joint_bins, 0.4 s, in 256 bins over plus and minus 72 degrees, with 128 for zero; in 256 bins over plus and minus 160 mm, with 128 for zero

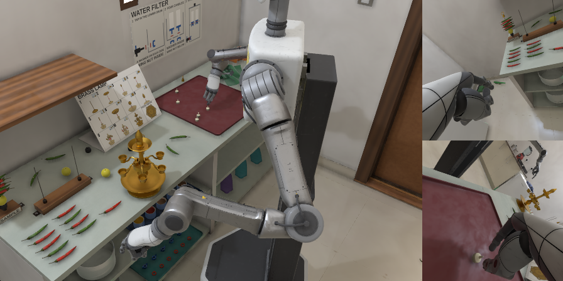R joints -4 59 -7 72 106 -74 -130, 381 -598 59, 31 4 -95, -11 99 1, 8, tips 16 33 134, 17 67 135, 7 47 81, -11 43 72. L joints -31 39 20 126 39 -63 12, 344 561 205, 0 0 -100, -99 -17 0, 0, tips 27 -85 102, 31 -119 131, 6 -43 70, -11 -41 64. Torso joints 914. Base. Camera 26 1246 1189, 14 -79 -60, -98 -20 2

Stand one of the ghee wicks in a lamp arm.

129 127 128 126 128 128 127 20 128 128 128 128 128 128 128 128 128 128 128 128 128 128 128 128 128 128 128 0 128 128 128 128 128 128 128 128 128 128 128 128 128 128 128 128
